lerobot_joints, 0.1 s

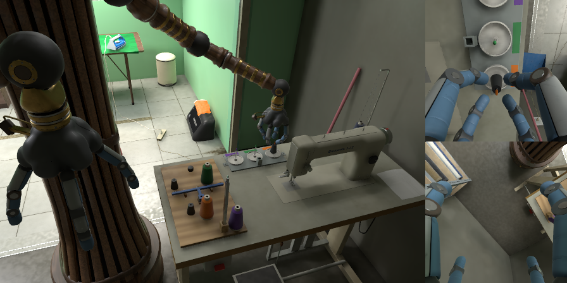R joints 24 85 -83 96 85 -97 -18, 678 -2 553, 0 0 -100, 0 100 0, 195, tips 0 -110 179, 109 0 179, 0 109 179, -109 0 179. L joints -63 -53 84 63 58 -69 -12, 194 883 110, 0 1 -100, -83 -55 -1, 44, tips 0 32 178, 32 0 178, 0 -32 179, -31 0 178. Torso joints 660. Base. Camera 1165 37 1010, -71 37 -60, 45 89 3
{"right_j1.pos": 23.7, "right_j2.pos": 84.5, "right_j3.pos": -83.4, "right_j4.pos": 95.8, "right_j5.pos": 85.2, "right_j6.pos": -97.1, "right_j7.pos": -18.5, "right_grip.pos": 100, "right_thumb_x.pos": 0.0, "right_thumb_y.pos": -109.6, "right_thumb_z.pos": 178.9, "right_index_x.pos": 109.4, "right_index_y.pos": 0.0, "right_index_z.pos": 179.0, "right_middle_x.pos": 0.0, "right_middle_y.pos": 109.4, "right_middle_z.pos": 179.0, "right_ring_x.pos": -109.4, "right_ring_y.pos": 0.0, "right_ring_z.pos": 179.0, "left_j1.pos": -62.6, "left_j2.pos": -53.4, "left_j3.pos": 84.0, "left_j4.pos": 63.3, "left_j5.pos": 57.8, "left_j6.pos": -69.2, "left_j7.pos": -12.5, "left_grip.pos": 23, "left_thumb_x.pos": 0.0, "left_thumb_y.pos": 31.8, "left_thumb_z.pos": 178.1, "left_index_x.pos": 32.1, "left_index_y.pos": 0.2, "left_index_z.pos": 178.1, "left_middle_x.pos": 0.2, "left_middle_y.pos": -32.0, "left_middle_z.pos": 178.6, "left_ring_x.pos": -30.8, "left_ring_y.pos": -0.5, "left_ring_z.pos": 178.2, "t1.pos": 660.4, "forward.pos": 0.0, "left.pos": 0.0, "turn_left.pos": 0.0}

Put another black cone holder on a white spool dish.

{"right_j1.pos": 23.6, "right_j2.pos": 84.5, "right_j3.pos": -83.4, "right_j4.pos": 95.7, "right_j5.pos": 85.1, "right_j6.pos": -97.0, "right_j7.pos": -18.5, "right_grip.pos": 100, "right_thumb_x.pos": 0.0, "right_thumb_y.pos": -109.6, "right_thumb_z.pos": 178.9, "right_index_x.pos": 109.4, "right_index_y.pos": 0.0, "right_index_z.pos": 179.0, "right_middle_x.pos": 0.0, "right_middle_y.pos": 109.4, "right_middle_z.pos": 179.0, "right_ring_x.pos": -109.4, "right_ring_y.pos": 0.0, "right_ring_z.pos": 179.0, "left_j1.pos": -55.2, "left_j2.pos": -52.6, "left_j3.pos": 79.8, "left_j4.pos": 75.9, "left_j5.pos": 54.5, "left_j6.pos": -73.0, "left_j7.pos": -6.5, "left_grip.pos": 30, "left_thumb_x.pos": 0.0, "left_thumb_y.pos": 39.1, "left_thumb_z.pos": 178.6, "left_index_x.pos": 39.7, "left_index_y.pos": 0.2, "left_index_z.pos": 178.2, "left_middle_x.pos": 0.2, "left_middle_y.pos": -39.4, "left_middle_z.pos": 178.5, "left_ring_x.pos": -38.9, "left_ring_y.pos": -0.4, "left_ring_z.pos": 179.1, "t1.pos": 660.4, "forward.pos": 0.0, "left.pos": -0.1, "turn_left.pos": 0.0}
